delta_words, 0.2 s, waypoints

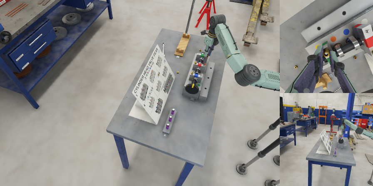R 433 928 1031, 0 100 0, -79 0 -61, 13. Base. Camera 1107, -2 80 60, 100 3 0

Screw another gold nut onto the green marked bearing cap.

R right 0 cw 2 close 6
